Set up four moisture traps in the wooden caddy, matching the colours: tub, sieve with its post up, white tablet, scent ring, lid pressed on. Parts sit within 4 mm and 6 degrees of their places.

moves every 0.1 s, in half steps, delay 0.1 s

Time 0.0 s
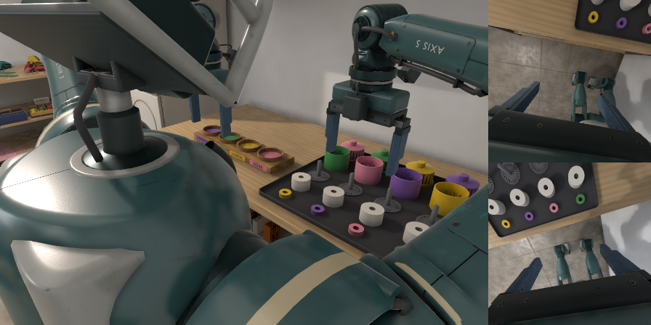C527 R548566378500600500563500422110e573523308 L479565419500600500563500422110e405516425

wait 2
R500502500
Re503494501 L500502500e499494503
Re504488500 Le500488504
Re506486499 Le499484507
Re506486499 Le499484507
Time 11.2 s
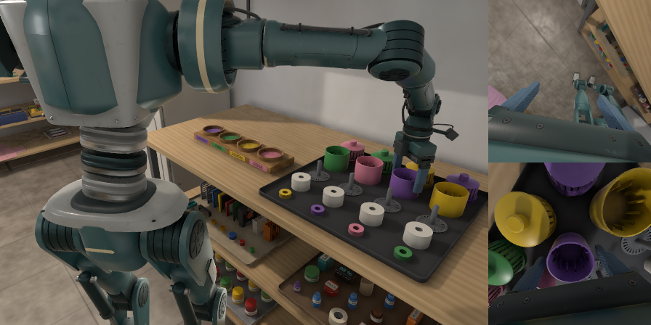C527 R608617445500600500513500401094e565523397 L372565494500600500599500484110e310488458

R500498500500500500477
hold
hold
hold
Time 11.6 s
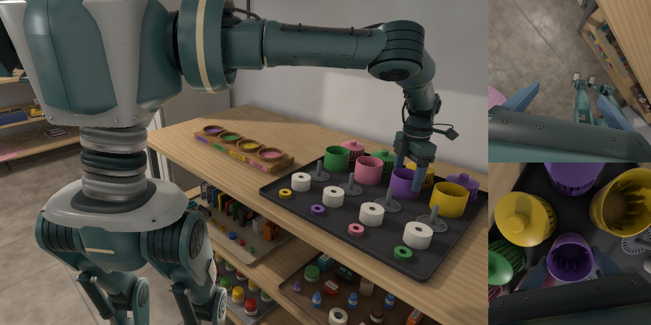C527 R608617445500600500513500401076e565523397 L372565494500600500599500484110e310488458

R500496500
R498478501
R495454504500500500495
R483428512e492496464
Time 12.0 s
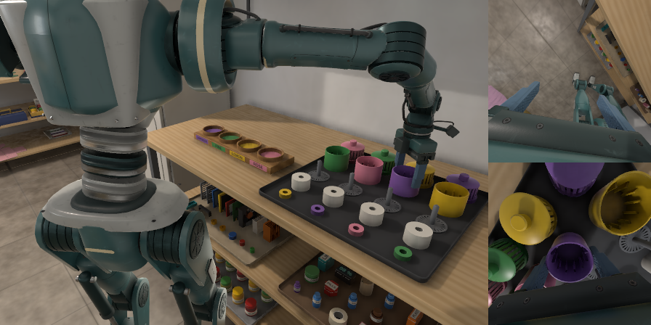C527 R608613446500600500513500401074e564523396 L372565494500600500599500484110e310488458

R468414526
R445428543
R425452558
R414476567
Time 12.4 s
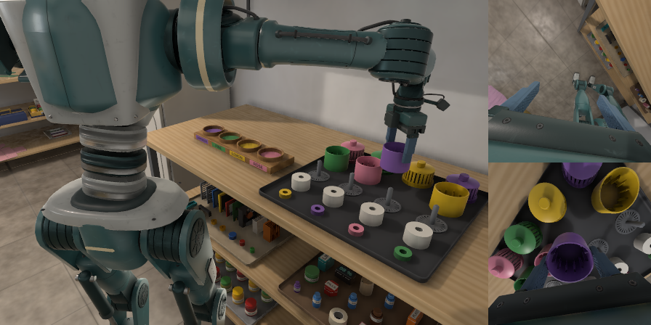C527 R599598452501600501513501401074e563523389 L372565494500600500599500484110e310488458

R409492572
R409500570
R407502571
R409502570
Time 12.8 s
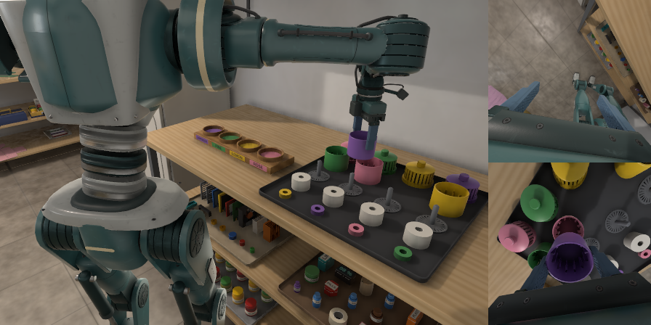C527 R579596467500600500513500401074e564521394 L372565494500600500599500484110e310488458

R410502569
R409502572502500499500
R409502572
R409500570
